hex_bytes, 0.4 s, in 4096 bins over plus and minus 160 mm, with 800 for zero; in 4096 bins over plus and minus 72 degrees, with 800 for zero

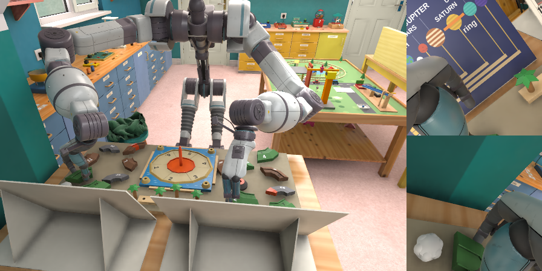R -451 608 739, -1 100 1, -84 -1 55, 30, tips 21 23 153, 22 92 154, 9 54 87. L 87 571 596, 2 100 -1, 24 0 97, 33, tips 22 -21 153, 22 -95 154, 9 -55 93. Base. Camera 648, 0 52 85, 100 0 0

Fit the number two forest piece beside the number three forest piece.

6395705E180080650CDE78008008008008008008008007C66C19307FD83C6CB97DB85800800800800800800800800800800800800
